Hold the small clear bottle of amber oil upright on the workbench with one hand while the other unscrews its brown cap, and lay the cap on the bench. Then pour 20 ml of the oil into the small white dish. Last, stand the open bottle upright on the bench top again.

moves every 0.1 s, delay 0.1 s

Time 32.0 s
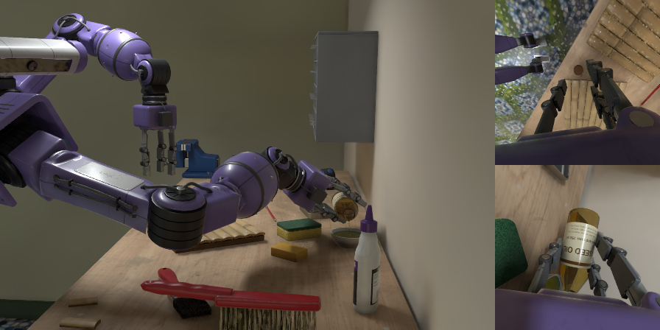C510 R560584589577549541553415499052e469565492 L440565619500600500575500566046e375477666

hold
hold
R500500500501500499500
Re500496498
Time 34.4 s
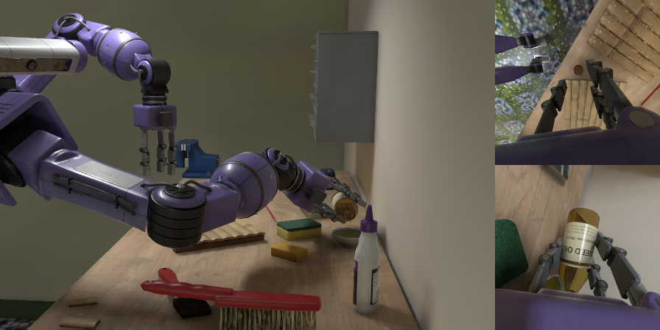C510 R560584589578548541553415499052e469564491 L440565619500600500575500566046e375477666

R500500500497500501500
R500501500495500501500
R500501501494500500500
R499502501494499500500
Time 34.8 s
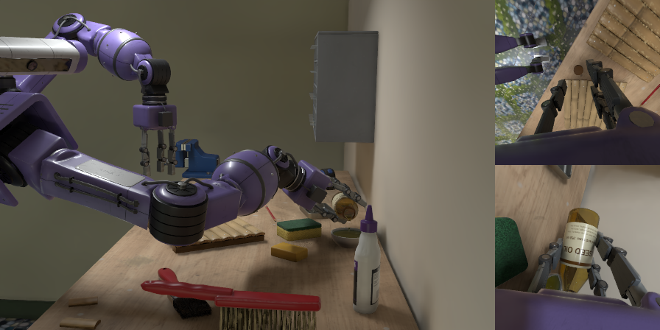C510 R560585589577550539553415503052e469563492 L440565619500600500575500566046e375477666

R500501500495500500500
R500500499496500500500
hold
R500500500
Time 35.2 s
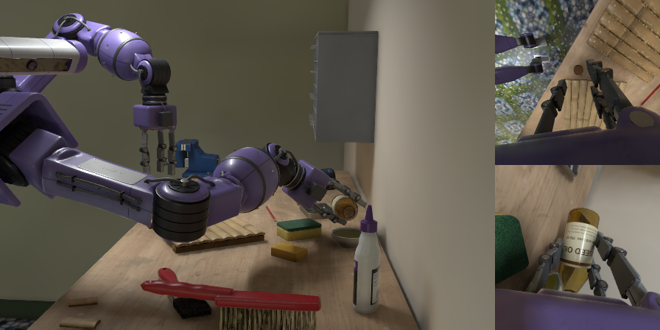C510 R560585589577553535553416509052e470562494 L440565619500600500575500566046e375477666

R500500500
hold
hold
hold
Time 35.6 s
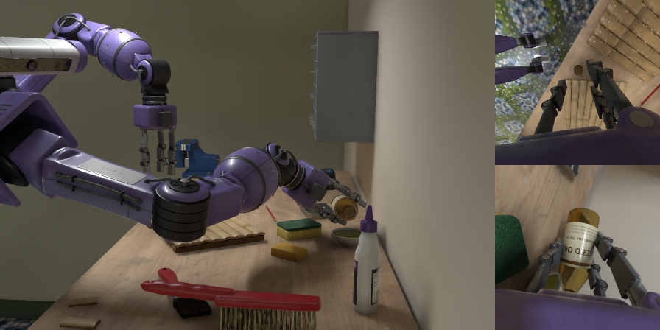C510 R560586589577553535553416509052e471562494 L440565619500600500575500566046e375477666

hold
hold
hold
hold
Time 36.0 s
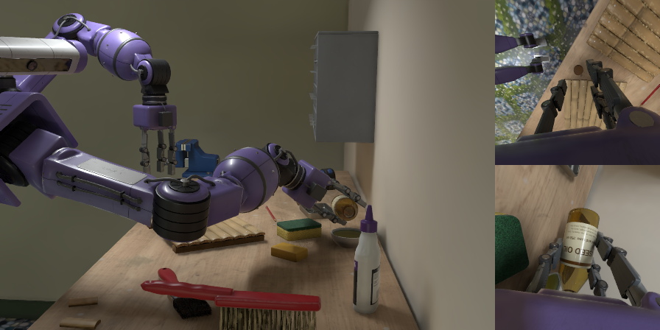C510 R560586589577553535553416509052e471562494 L440565619500600500575500566046e375477666

hold
hold
hold
hold
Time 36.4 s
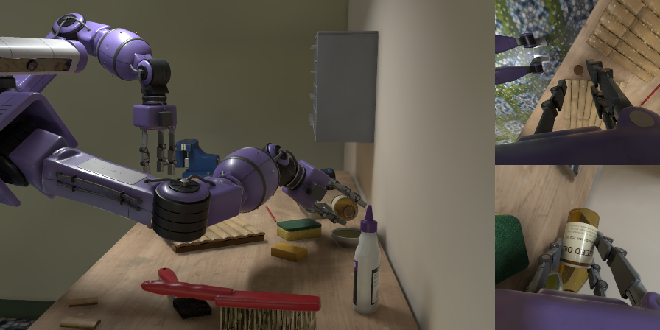C510 R560586589577553535553416509052e470562494 L440565619500600500575500566046e375477666

hold
hold
hold
hold
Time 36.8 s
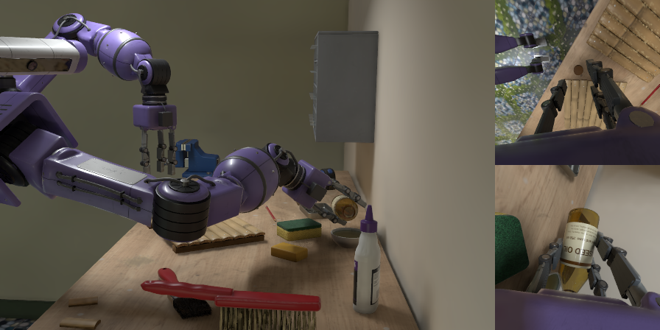C510 R560586589577553535553416509052e470562494 L440565619500600500575500566046e375477666

R500499500497500500500
R500497500494500501500
R500495500490500501500
R500494500486500501500
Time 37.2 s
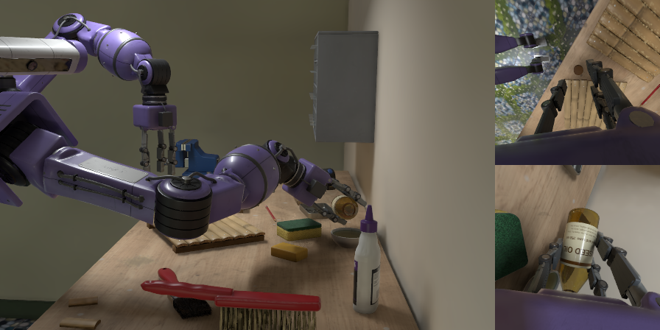C510 R560585589577555532554417514052e471561496 L440565619500600500575500566046e375477666

R499494500484500501500
R499493500483500500500
R499494501482499500500
R499495501482498500500
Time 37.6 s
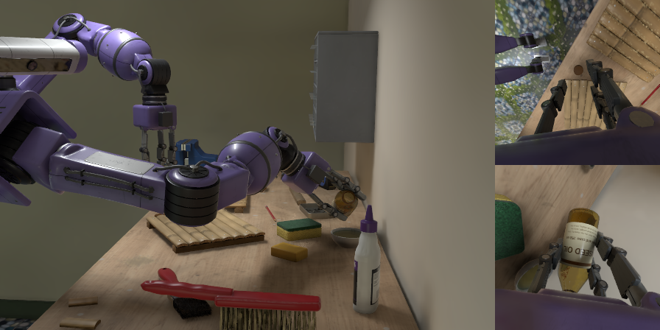C510 R560582589576562518554423535052e474557503 L440565619500600500575500566046e375477666

R499495501482497499500
R498495501482496498500
R498496502482495498500
R498497502483494498500e503491510
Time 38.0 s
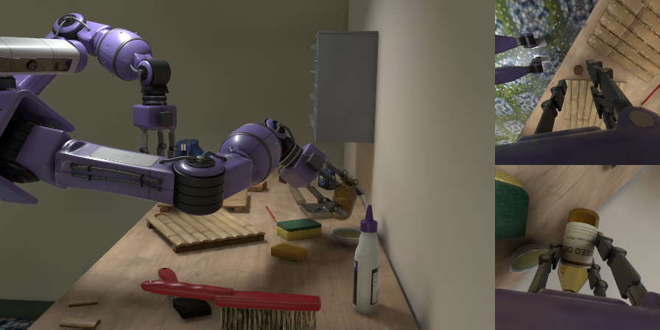C510 R559580589577564504551436557052e477554510 L440565619500600500575500566046e375477666

R497499502483494498500
R497499502484493497500
R497499503484493497500
R498499503484493497500
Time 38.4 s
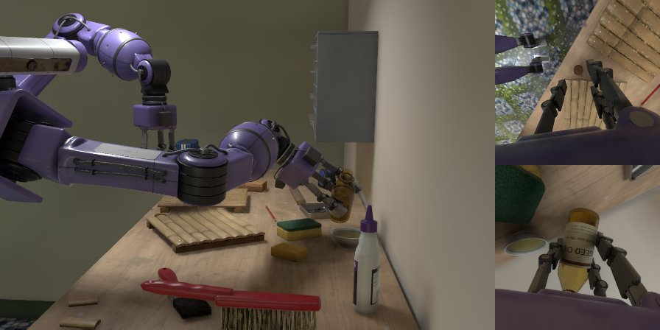C510 R558580590579561496542451576052e478551515 L440565619500600500575500566046e375477666

R498498503483493497500
R497499502483493497500
R497498502484493497500
R497498502485494498500
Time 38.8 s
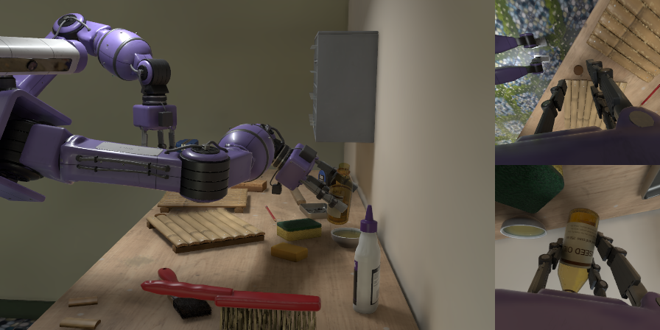C510 R557579591583555489531471591052e479550518 L440565619500600500575500566046e375477666

R497499503486494498500e501495505
R498500503487494498500
R499502502488495498500
R498505501490496498500
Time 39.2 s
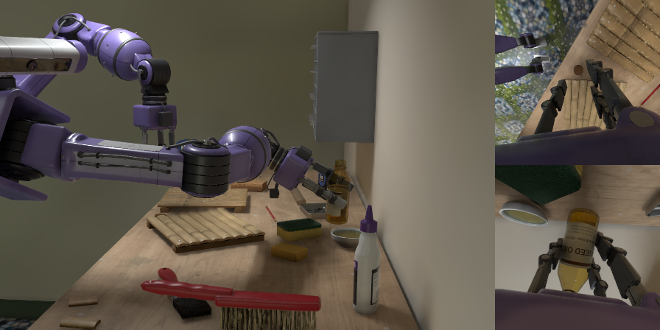C510 R557579592585550486522490597052e479549520 L439565619500600500575500566046e375477666

R499508501493497499500
R499511501495498500500
R500511500
R500509500
